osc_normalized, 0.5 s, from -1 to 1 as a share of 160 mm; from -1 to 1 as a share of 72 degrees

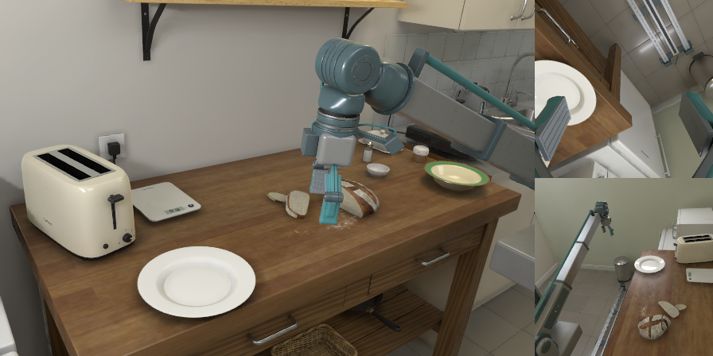R 135 892 341, 2 4 -100, -84 54 0, 96. Base. Camera -351 1373 684, 73 -55 -40, -58 -81 6

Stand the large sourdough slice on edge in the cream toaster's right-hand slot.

[0.498, -0.411, -0.120, 0.022, 0.038, -0.184, -1.00, 0.000, 0.000, 0.000]
